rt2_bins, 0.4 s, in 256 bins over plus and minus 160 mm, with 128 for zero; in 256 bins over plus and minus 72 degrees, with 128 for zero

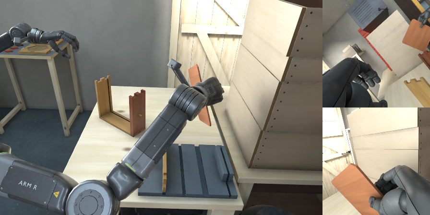R 659 -400 294, 49 64 -59, 87 -36 33, 0, tips 17 44 123, 21 59 122, 4 56 118, -12 81 122, -28 83 109. L 490 205 294, 51 -43 -75, -54 52 -66, 36, tips 15 -22 124, 21 -72 125, 4 -72 125, -13 -73 122, -28 -75 109. Base. Camera 96 -798 642, 59 61 -53, 73 -68 4

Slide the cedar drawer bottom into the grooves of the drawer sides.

0 129 193 156 101 129 140 255 128 128 128 128 128 128 128 128 128 128 128 128 128 128 128 128 128 128 128 128 128 161 128 128 128 128 128 128 128 128 128 128 128 128 128 128 128 128 128 128
